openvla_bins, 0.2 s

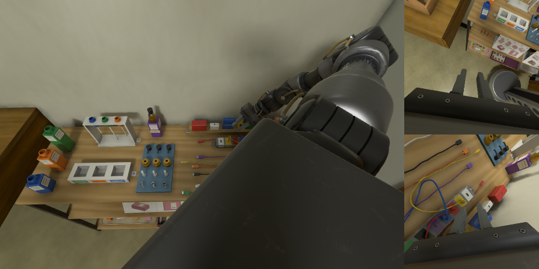R 169 -39 865, -60 48 64, -73 -65 -20, 25. L -658 433 245, -9 13 99, 98 -15 11, 25. Base. Head -48 53. Camera 813, 0 -60 -80

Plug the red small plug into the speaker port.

112 128 129 170 91 90 58 128 128 128 128 128 128 57 128 128 128 128 128
